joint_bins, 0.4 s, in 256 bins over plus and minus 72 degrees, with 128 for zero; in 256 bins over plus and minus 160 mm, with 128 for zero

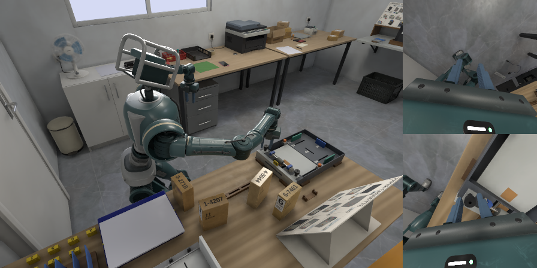R joints 83 20 -80 59 -100 94 159, 596 -154 869, 0 -1 -100, 86 -52 0, 33. L joints 105 83 -87 135 104 -102 -78, 297 314 966, 0 0 -100, 76 -65 0, 35. Torso joints 318. Base. Camera -13 -940 1673, 23 76 -61, 95 -30 -2

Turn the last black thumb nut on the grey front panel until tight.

129 129 126 129 130 127 66 76 128 128 128 128 128 128 128 81 128 128 128 128
